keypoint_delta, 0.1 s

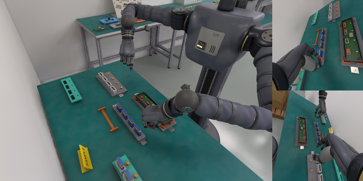R -22 475 770, 0 100 0, 3 0 -100, 16, tips 15 25 124, 15 69 126, 6 43 74, -10 40 66, -22 40 59. L 71 553 435, -1 100 -1, 91 0 -42, 6, tips 15 -32 124, 15 -63 125, 7 -44 66, -10 -41 59, -21 -40 53. Base. Camera 646, 1 64 77, 100 -1 0

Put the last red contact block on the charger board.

R500500500500501504500501495t500500500i499499500m500500500r500500500l500500500 L510510557494500500509500502t501493498i501507498m500499498r499499499l500499499 B500500500
